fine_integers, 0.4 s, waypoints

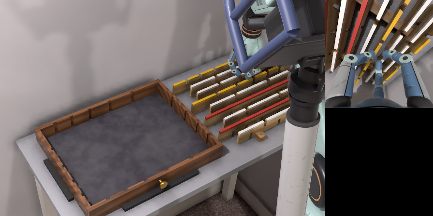R 498 -239 83, -1 1 -100, 100 -5 -1, 21, tips 0 -18 147, 16 9 146, -16 9 146. Base. Camera -369 746 1137, 57 -44 -69, -58 -81 3
49768,-23918,8300,-22671,-21619,-8,2060,0,-1835,14659,1575,926,14643,-1576,925,14643,0,0,0

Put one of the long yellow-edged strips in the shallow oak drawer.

49659,-23794,5754,-22687,-21675,-36,2109,0,-1788,14649,1587,869,14607,-1586,870,14607,-4,0,0
